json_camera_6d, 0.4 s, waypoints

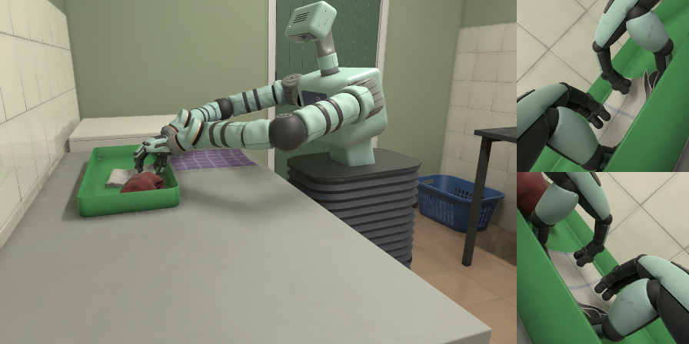R -353 -19 1203, -29 96 -2, -66 -21 -72, 35, tips 12 15 105, 18 63 106, 4 63 106. L -330 0 1138, -40 87 29, 91 41 2, 36, tips 13 -15 104, 18 -63 105, 3 -63 105. Base. Camera 346, 0 -96 -28
{"right": {"position": [-0.353, -0.019, 1.203], "rotation": [0.693, 0.194, -0.694, -0.661, -0.214, -0.719], "gripper": 0.035, "thumb": [0.012, 0.015, 0.105], "index": [0.018, 0.063, 0.106], "middle": [0.004, 0.063, 0.106]}, "left": {"position": [-0.330, 0.000, 1.138], "rotation": [0.105, -0.272, 0.957, 0.911, 0.411, 0.017], "gripper": 0.036, "thumb": [0.013, -0.015, 0.104], "index": [0.018, -0.063, 0.105], "middle": [0.003, -0.063, 0.105]}, "base": [0.000, 0.000, 0.000]}

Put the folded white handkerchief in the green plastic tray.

{"right": {"position": [-0.335, -0.085, 1.191], "rotation": [0.702, 0.196, -0.685, -0.688, -0.065, -0.723], "gripper": 0.036, "thumb": [0.012, 0.014, 0.105], "index": [0.018, 0.063, 0.106], "middle": [0.004, 0.065, 0.106]}, "left": {"position": [-0.312, -0.065, 1.125], "rotation": [0.114, -0.273, 0.955, 0.959, 0.282, -0.034], "gripper": 0.036, "thumb": [0.013, -0.015, 0.104], "index": [0.018, -0.063, 0.105], "middle": [0.003, -0.064, 0.105]}, "base": [0.000, 0.000, 0.000]}
